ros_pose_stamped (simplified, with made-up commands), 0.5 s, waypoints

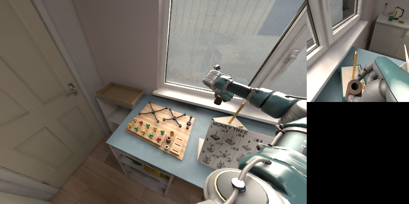R 365 -694 1208, 29 -40 -87, -78 -62 2, 18, tips 15 23 124, 16 66 125, 6 45 62, -10 42 56, -22 42 51. Base. Head -30 40. Camera 125 -50 1614, 66 -38 -64, -50 -87 0
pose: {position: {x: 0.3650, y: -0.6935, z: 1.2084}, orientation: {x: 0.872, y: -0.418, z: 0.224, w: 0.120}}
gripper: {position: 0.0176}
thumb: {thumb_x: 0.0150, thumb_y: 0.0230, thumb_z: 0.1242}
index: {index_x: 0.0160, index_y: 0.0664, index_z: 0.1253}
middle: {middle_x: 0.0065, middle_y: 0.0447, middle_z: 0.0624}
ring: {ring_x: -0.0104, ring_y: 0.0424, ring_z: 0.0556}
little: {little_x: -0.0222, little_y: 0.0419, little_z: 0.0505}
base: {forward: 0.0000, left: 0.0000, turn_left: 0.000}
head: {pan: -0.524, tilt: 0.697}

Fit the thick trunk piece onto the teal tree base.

pose: {position: {x: 0.2729, y: -0.8242, z: 1.2414}, orientation: {x: 0.733, y: -0.630, z: 0.184, w: 0.178}}
gripper: {position: 0.0035}
thumb: {thumb_x: 0.0169, thumb_y: 0.0412, thumb_z: 0.1198}
index: {index_x: 0.0182, index_y: 0.0492, index_z: 0.1199}
middle: {middle_x: 0.0065, middle_y: 0.0447, middle_z: 0.0623}
ring: {ring_x: -0.0106, ring_y: 0.0426, ring_z: 0.0555}
little: {little_x: -0.0217, little_y: 0.0419, little_z: 0.0504}
base: {forward: -0.0001, left: -0.0001, turn_left: 0.000}
